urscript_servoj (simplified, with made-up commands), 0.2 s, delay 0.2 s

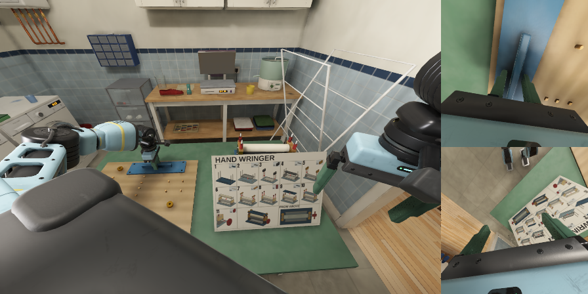R joints 101 29 -63 116 -76 114 -90, 346 -116 1193, 0 0 -100, 0 100 0, 110. L joints 84 67 -101 63 -84 63 -64, 437 597 853, 0 0 -100, -87 -49 0, 32. Torso joints 506. Base. Head 27 40. Camera 104 39 1441, 68 35 -64, 45 -89 0
right: servoj([1.7691, 0.5149, -1.0924, 2.0280, -1.3263, 1.9962, -1.5705])
right: rq_move(0)
left: servoj([1.4581, 1.1652, -1.7676, 1.1074, -1.4660, 1.0998, -1.1230])
left: rq_move(181)
set_torso([0.506])
set_base([0.000, 0.000, 0.0000])
set_head([0.4713, 0.6973])

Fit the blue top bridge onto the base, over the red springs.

left: servoj([1.4597, 1.1665, -1.7672, 1.1091, -1.4669, 1.1019, -1.1222])
left: rq_move(241)
set_base([0.000, 0.000, 0.0005])
